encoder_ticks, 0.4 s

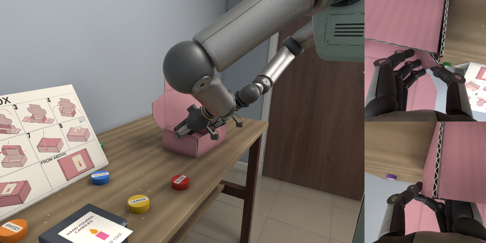R joints 59 33 -114 105 11 -67 -9, 548 -81 65, 76 6 -65, -24 95 -19, 4, tips 0 -13 144, 23 17 143, 0 9 146, -23 -20 135. L joints 45 45 -100 113 28 -66 -8, 526 148 81, 75 0 -66, -11 99 -13, 12, tips 0 14 142, 23 -31 146, 0 -15 147, -23 -4 145. Torso joints 846. Base. Camera -56 865 423, 59 -75 -30, -78 -63 2
2720,2428,755,3242,2178,1287,1948,4,0,-13,144,23,17,143,0,9,146,-23,-20,135,2557,2563,907,3331,2364,1297,1953,12,0,14,142,23,-31,146,0,-15,147,-23,-4,145,846,0,0,2048

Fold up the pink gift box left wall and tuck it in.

2707,2421,761,3224,2161,1300,1951,0,0,14,128,23,14,142,0,-8,139,-23,-13,140,2557,2552,903,3308,2347,1300,1940,0,0,7,140,23,-28,145,0,-6,144,-23,1,144,844,0,0,2048
